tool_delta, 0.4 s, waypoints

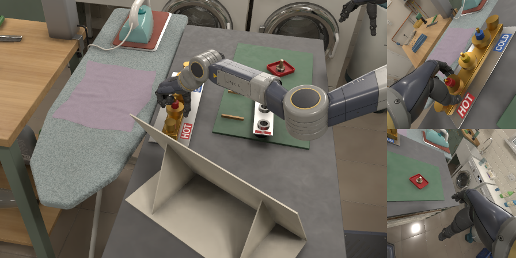R 562 692 1293, 0 100 0, -67 0 75, 96, tips 15 -12 123, 21 106 124, 4 106 125, -13 107 122, -28 104 102. L -28 826 1007, 0 100 0, 79 0 -62, 62, tips 16 -8 125, 24 -85 126, 6 -86 126, -10 -41 62, -22 -39 57. Base. Camera 893, 2 67 74, 100 -3 0

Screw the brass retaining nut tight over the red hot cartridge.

R500500500 L501500500500500426501t500499500i500501500m500500500r500500503l501500502 B500500500
